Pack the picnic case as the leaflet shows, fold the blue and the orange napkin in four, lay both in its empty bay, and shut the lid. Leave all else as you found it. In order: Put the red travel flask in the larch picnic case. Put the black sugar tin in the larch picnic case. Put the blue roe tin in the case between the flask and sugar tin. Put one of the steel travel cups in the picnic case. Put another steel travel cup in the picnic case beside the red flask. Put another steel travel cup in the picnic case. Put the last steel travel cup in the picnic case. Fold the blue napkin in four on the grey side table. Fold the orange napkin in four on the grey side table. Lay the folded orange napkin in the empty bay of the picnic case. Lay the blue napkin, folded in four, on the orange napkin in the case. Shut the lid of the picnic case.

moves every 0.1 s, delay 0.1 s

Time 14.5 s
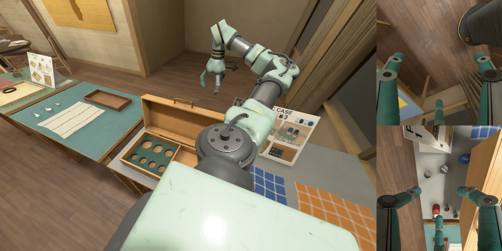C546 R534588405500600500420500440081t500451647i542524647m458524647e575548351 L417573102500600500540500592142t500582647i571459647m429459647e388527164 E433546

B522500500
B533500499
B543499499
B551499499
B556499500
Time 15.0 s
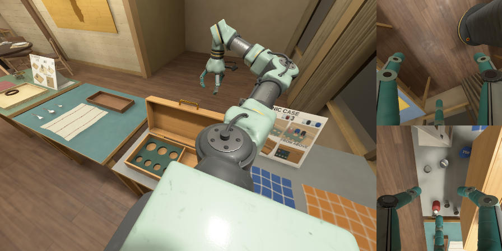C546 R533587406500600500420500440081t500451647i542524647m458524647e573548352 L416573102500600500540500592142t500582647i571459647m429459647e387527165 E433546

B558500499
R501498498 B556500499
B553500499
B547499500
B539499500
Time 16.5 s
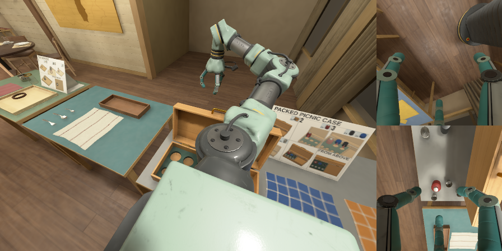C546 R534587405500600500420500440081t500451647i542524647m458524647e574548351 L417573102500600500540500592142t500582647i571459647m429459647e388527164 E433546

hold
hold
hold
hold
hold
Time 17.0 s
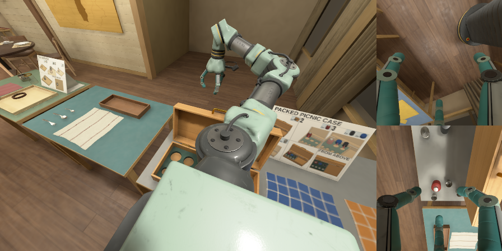C546 R534587405500600500420500440081t500451647i542524647m458524647e575548351 L417573102500600500540500592142t500582647i571459647m429459647e388527164 E433546

R495512503500499500500
R490526507500498500500
R484543512500497500500
R480553515500496500500
R477560517500496500500
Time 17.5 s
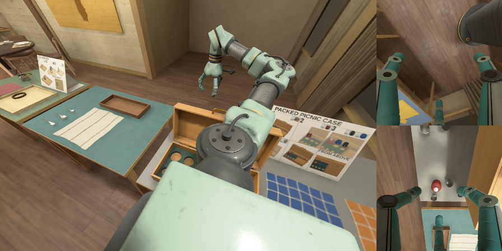C546 R531596408500600500421500438081t500451647i542524647m458524647e572552354 L417573102500600500540500592142t500582647i571459647m429459647e389527164 E433546

R475562518500495500500
R476562518501495500500
R477561517501496500500
R481558514501496501500
R485553511
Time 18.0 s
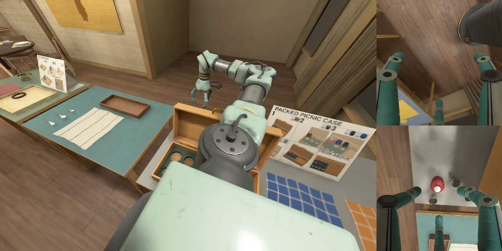C546 R521622415501600499426500433081t500451647i542524647m458524647e562556360 L417573102500600500540500592142t500582647i571459647m429459647e389526163 E433546

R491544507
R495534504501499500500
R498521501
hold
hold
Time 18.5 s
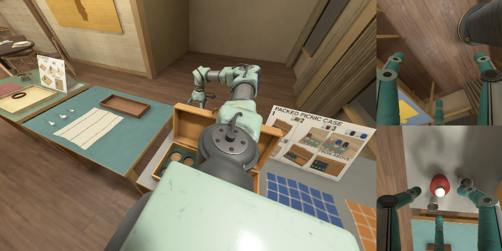C546 R518637418500600500427500432081t500451647i542524647m458524647e556557363 L417573102500600500540500592142t500582647i571459647m429459647e389526163 E433546

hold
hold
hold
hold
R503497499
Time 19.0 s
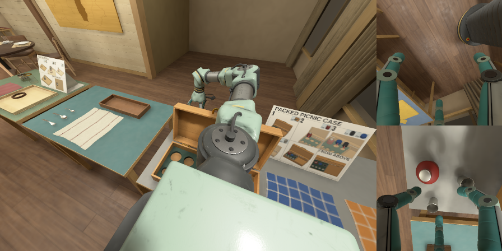C546 R517638418500600500427500431081t500451647i542524647m458524647e556557363 L417573102500600500540500592142t500582647i571459647m429459647e389526163 E433546

R513491503e505503496
R525486507
R536485511
R540489512
R531500509
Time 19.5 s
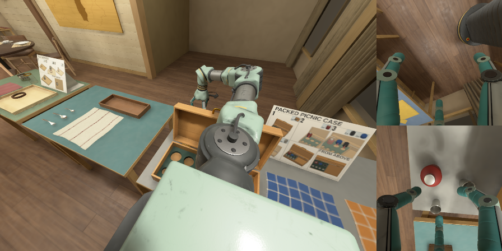C546 R523635420500600500427500431081t500451647i542524647m458524647e559557362 L417573102500600500540500592142t500582647i571459647m429459647e389526163 E433546

R519511505
R507513502
hold
hold
hold
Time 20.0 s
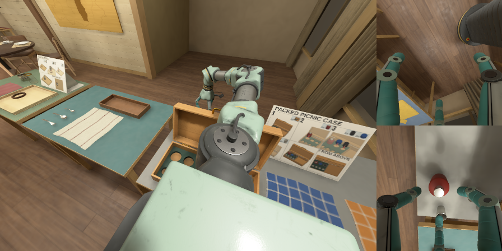C546 R531638423500600500427500431081t500451647i542524647m458524647e559557362 L417573102500600500540500592142t500582647i571459647m429459647e389526163 E433546

hold
R503511498
R504523498
R504534498
R503537499
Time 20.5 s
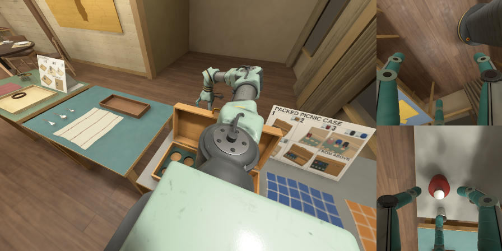C546 R532641423500600500427500431081t500451647i542524647m458524647e558558362 L417573102500600500540500592142t500582647i571459647m429459647e389526164 E433546

R502536499
R501532499
R501521498
hold
hold
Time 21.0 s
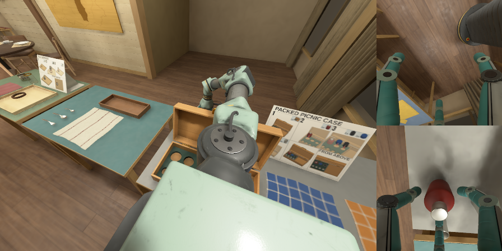C546 R532655422500600500427500431081t500451647i542524647m458524647e551559365 L417573102500600500540500592142t500582647i571459647m429459647e389526163 E433546

R501499499t500504500i496498500m504498500
Rt500505500
Rt500505500i496497500m504498500
Rt500505500i496497500m504497500
Rt500505500i496497500m504497500
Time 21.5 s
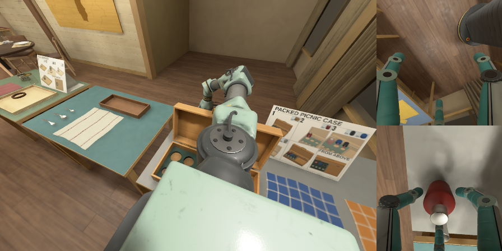C546 R532656423500600500427500432074t500456647i539523647m461523647e550559366 L417573102500600500540500592142t500582647i571459647m429459647e389526163 E433546

Rt500505500i495497500m505497500
Rt500505500i495498500m505497500
Rt500505500i495498500m505497500
Rt500505500i495497500m501500500
Rt500502499i497498499m503498499
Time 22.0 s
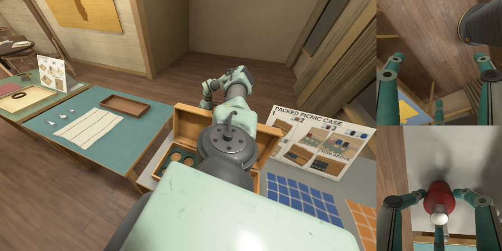C546 R532656423500600500427500431060t500463647i533519647m466519647e550559366 L417573102500600500540500592142t500582647i571459647m429459647e389526163 E433546

Rt500506498i492495497m509495497
Rt500510497i487492496m515492496
Rt500512497i485492495m516491495
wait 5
R501497499
hold
hold
R500483498
R499467498e517492495
R491451497500499501500
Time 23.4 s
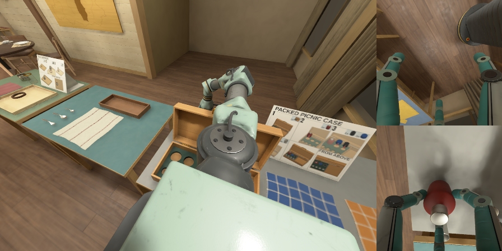C546 R532653422500600500427500431057t500464646i532518646m468519647e553559364 L417573102500600500540500592142t500582647i571459647m429459647e389526163 E433546

R481444495500498500500
R462453491500495500500
R445468488500493500500
R433483485500491500500
R427491482500490500500
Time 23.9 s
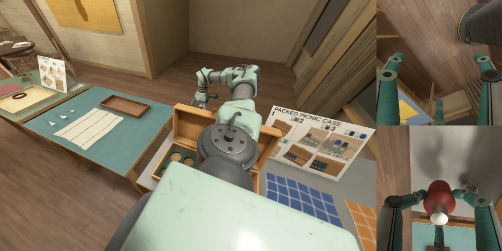C546 R517638420500600500432500427057t500464646i532518646m468519647e554557364 L417574102500600500540500592142t500582647i571459647m429459647e388527163 E433546

R426495480500490500500
R427496477500490500500
R428496475500490501500
R429496473500490501500
R430494470500490501500
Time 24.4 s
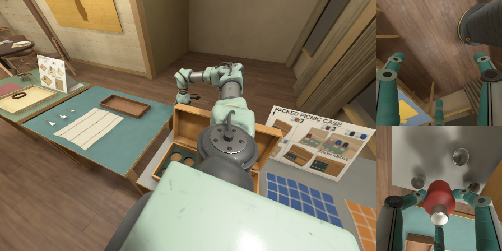C546 R491637412500600500442500419057t500464646i532518646m468519647e543557368 L417573102500600500540500592142t500582647i571459647m429459647e389527163 E433546

R431492467500490500500
R434489462500490500500
R438486458500490500500
R445482451500490501500
R453479445500490501500
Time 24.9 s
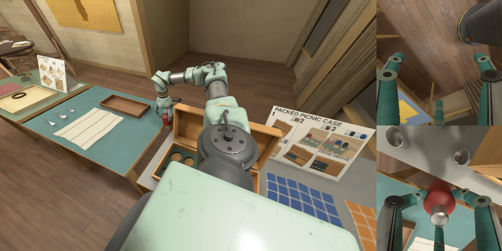C546 R464635399500600500453500412057t500464646i532518646m468519647e528557371 L418573102500600500540500592142t500582647i571459647m429459647e389527163 E433546

R465476438500491501500
R479476433500491500500
R499480430500492500500
R517485431500493500500
R535493436499495500500
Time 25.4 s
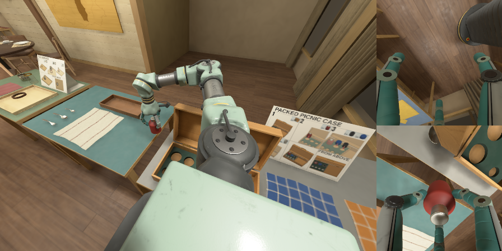C546 R454627371500600500466500406057t500464646i532518646m468519647e524555371 L418574102500600500540500592142t500582647i571459647m429459647e389527163 E433546

R547500443499496500500 L502499499
R556509450499497500500
R559515456499497500500
R556521464i485493496
R549525471
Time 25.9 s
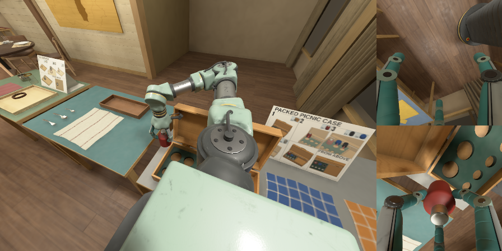C546 R472629353500600500470500405057t500464646i532518646m468519647e537556370 L418574102500600500540500592142t500582647i571459647m429459647e389527163 E433546

R536527479
R524526487500499500500
R513518493
hold
hold
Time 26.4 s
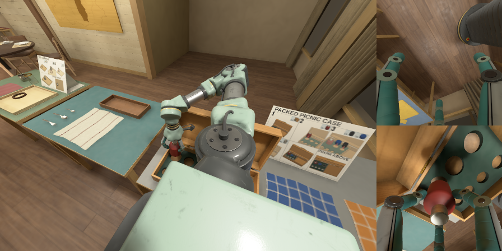C546 R484640346500600500471500404057t500464646i532519646m467519647e547557367 L417574102500600500540500592142t500582647i571459647m429459647e389527163 E433546

hold
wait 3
R500499500
hold
hold
hold
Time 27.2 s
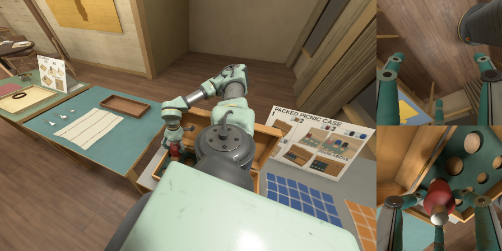C546 R484640346500600500471500404057t500464646i532519646m467519647e547558367 L418574102500600500540500592142t500582647i571459647m429459647e389527163 E433546

hold
R500507499500500499500
R498517499
R498522499
R499521500
R500516499
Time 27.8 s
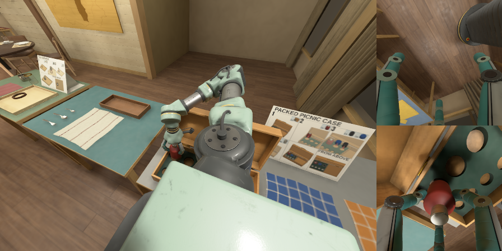C546 R483647346501600500471500404057t500464646i532519646m467519647e544559368 L418574102500600500540500592142t500582647i571459647m429459647e389527163 E433546

R501513499
R501512499
R501512499
R501512500
R500510500
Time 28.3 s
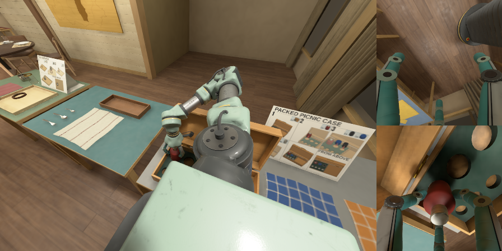C546 R483652346501600500471500404057t500464646i532519646m467519647e542561368 L418574102500600500540500592142t500582647i571459647m429459647e389527163 E433546

R500507500
hold
hold
R501498499
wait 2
R501499499t500506499i492496498m508495498
Rt500499500i499500500m501500500
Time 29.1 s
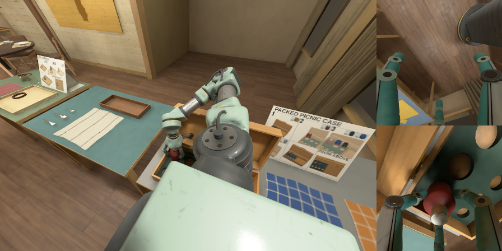C546 R483655346501600500471500404058t500464647i532519647m467519647e540562369 L418574102500600500540500592142t500582647i571459647m429459647e389527163 E433546

Rt500498500i501501500m499501500
Rt500497500i502501500m498501500
Rt500497500i503502500m497502500
Rt500495500i505503500m495503500
Ri504502500m497502500
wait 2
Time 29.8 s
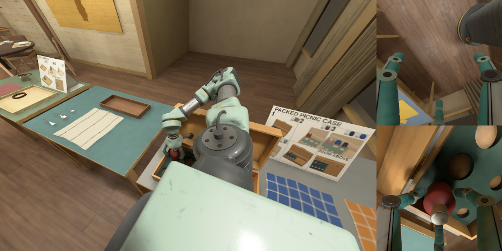C546 R483655346501600500471500404071t500457647i538522647m462522647e540562369 L418574102500600500540500592142t500582647i571459647m429459647e389527163 E433546

hold
R499491499t500503500i497498500m503498500
R496477499t500506499i492495499m508496499
R485464496500497500500t500502500i497498500m503498500
R470458491500494500500t500499500i501501500m499501500
R455460487500491500500
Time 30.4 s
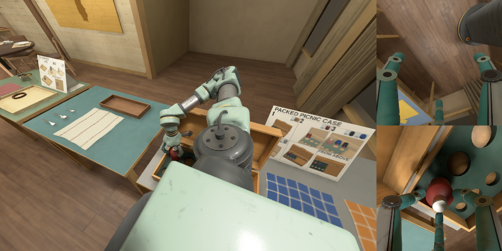C546 R481648346501600500472500404061t500461646i533519646m467519646e541561369 L417574102500600500540500592142t500582647i571459647m429459647e389527163 E433546

R445464484500489500500
R442468484500489500500t500499500
R445472484500490500500
R453476486500491501500e447494501
R462480488500493501500
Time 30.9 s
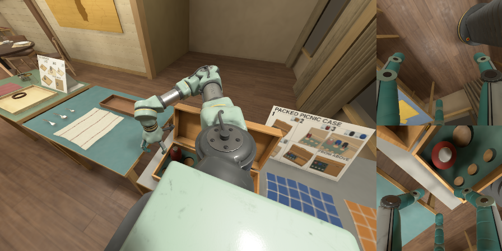C546 R459635340501600500486500401068t500458646i536521647m464521647e522561372 L418574102500600500540500592142t500582647i571459647m429459647e389527163 E433546

R474485492500495501500
R486491496
hold
R499498500
hold
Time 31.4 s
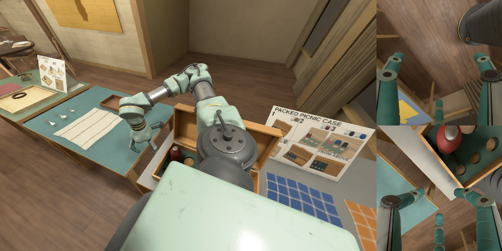C546 R451631338500600500492500400068t500458646i536521647m464521647e511558372 L418574102500600500540500592142t500582647i571459647m429459647e389527163 E433546

hold
B497500500
B489500500
B476500500
B463500501
B451501501
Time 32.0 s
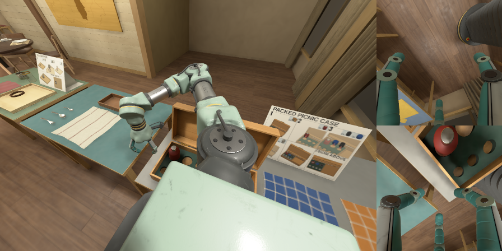C546 R452631337501600500492500400068t500458646i536521647m464521647e513558371 L419574101501600500540500592142t500582647i571459647m429459647e391526163 E433546

B442501501
B435501500
B432500501
B432500501
B434500501
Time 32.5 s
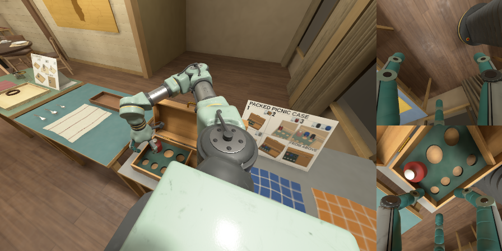C546 R451630338500600500492500400068t500458646i536521647m464521647e508558373 L418574102500600500540500592142t500582647i571459647m429459647e386527165 E433546

B439501500
B446501501
B455500501
B466500501
B480500500
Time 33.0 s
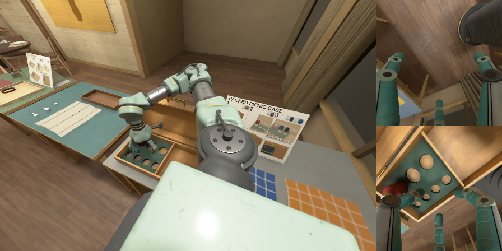C546 R449630338500600500492500400068t500458646i536521647m464521647e507559373 L417574102500600500540500592142t500582647i571459647m429459647e386527165 E433546

hold
hold
hold
hold
hold
